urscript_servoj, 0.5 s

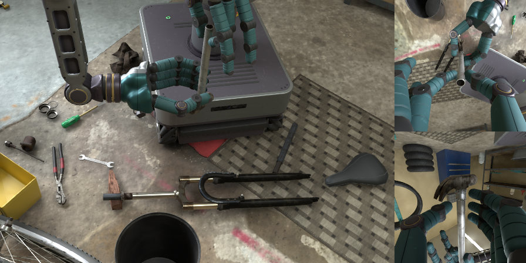R joints 47 94 -5 66 48 84 100, 490 -167 515, 10 99 -5, -99 10 2, 41, tips 0 -36 232, 37 34 234, 0 33 234, -37 34 234. L joints -9 64 29 112 107 -47 -60, 492 -160 715, 0 0 -100, -90 -43 0, 16, tips 0 25 231, 37 -125 232, 0 -19 234, -37 -125 232. Torso joints 17. Camera 1372 -420 1402, -62 18 -76, 20 98 7
servoj([0.8146, 1.6446, -0.0945, 1.1590, 0.8370, 1.4674, 1.7458]) # right
rq_move(203) # right
set_thumb([0.000, -0.036, 0.232]) # right
set_index([0.037, 0.034, 0.234]) # right
set_middle([0.000, 0.033, 0.234]) # right
set_ring([-0.037, 0.034, 0.234]) # right
servoj([-0.1565, 1.1105, 0.5059, 1.9554, 1.8733, -0.8156, -1.0537]) # left
rq_move(235) # left
set_thumb([0.000, 0.025, 0.231]) # left
set_index([0.037, -0.125, 0.232]) # left
set_middle([0.000, -0.019, 0.234]) # left
set_ring([-0.037, -0.125, 0.232]) # left
set_torso([0.017])

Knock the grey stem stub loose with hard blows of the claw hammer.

set_thumb([0.000, -0.036, 0.231]) # right
set_index([0.037, 0.033, 0.234]) # right
set_middle([0.000, 0.034, 0.234]) # right
servoj([-0.1247, 1.1266, 0.5478, 1.9560, 1.8422, -0.8513, -1.4099]) # left
rq_move(254) # left
set_thumb([0.000, 0.007, 0.224]) # left
set_middle([0.000, 0.007, 0.223]) # left
